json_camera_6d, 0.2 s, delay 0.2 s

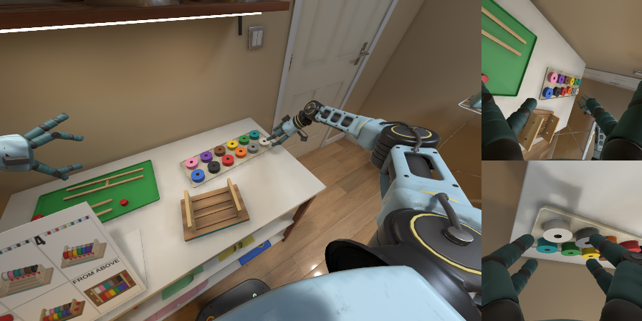R 166 -116 782, -54 31 78, -49 64 -59, 66, tips 18 -41 131, 19 41 131, -19 41 131, -19 -41 131. L -481 -29 461, 40 -14 91, 28 -92 -26, 112, tips 19 92 116, 19 -92 115, -19 -42 131, -19 41 132. Base. Camera 1362, 0 -68 -74
{"right": {"position": [0.166, -0.116, 0.782], "rotation": [0.685, 0.703, 0.190, -0.493, 0.639, -0.591], "gripper": 0.066, "thumb": [0.018, -0.041, 0.131], "index": [0.019, 0.041, 0.131], "middle": [-0.019, 0.041, 0.131], "ring": [-0.019, -0.041, 0.131]}, "left": {"position": [-0.481, -0.029, 0.461], "rotation": [-0.873, -0.358, 0.331, 0.279, -0.924, -0.262], "gripper": 0.112, "thumb": [0.019, 0.092, 0.116], "index": [0.019, -0.092, 0.115], "middle": [-0.019, -0.042, 0.131], "ring": [-0.019, 0.041, 0.132]}, "base": [0.000, 0.000, 0.000]}

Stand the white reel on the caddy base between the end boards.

{"right": {"position": [0.166, -0.116, 0.781], "rotation": [0.685, 0.703, 0.191, -0.493, 0.640, -0.589], "gripper": 0.067, "thumb": [0.018, -0.042, 0.131], "index": [0.019, 0.042, 0.131], "middle": [-0.019, 0.042, 0.131], "ring": [-0.019, -0.042, 0.131]}, "left": {"position": [-0.481, -0.029, 0.460], "rotation": [-0.873, -0.357, 0.332, 0.278, -0.924, -0.263], "gripper": 0.112, "thumb": [0.019, 0.092, 0.116], "index": [0.019, -0.092, 0.116], "middle": [-0.019, -0.042, 0.131], "ring": [-0.019, 0.041, 0.132]}, "base": [0.018, -0.022, 0.080]}
